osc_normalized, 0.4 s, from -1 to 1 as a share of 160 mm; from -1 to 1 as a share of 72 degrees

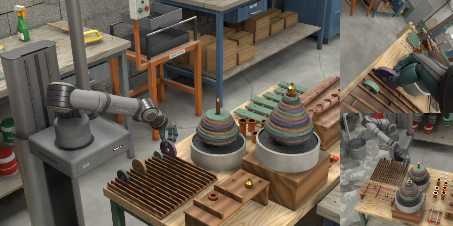R 328 234 78, 0 1 -100, 0 100 1, 6, tips 13 28 104, 18 47 106, 4 47 105. Base. Camera 1501 -949 1089, -62 63 -47, 73 68 -4

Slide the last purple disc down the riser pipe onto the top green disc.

[0.006, 0.001, 0.086, 0.000, 0.000, 0.000, 1.00, 0.003, 0.017, -0.010, -0.001, -0.019, -0.004, -0.002, -0.014, -0.003, 0.000, 0.000, 0.000]
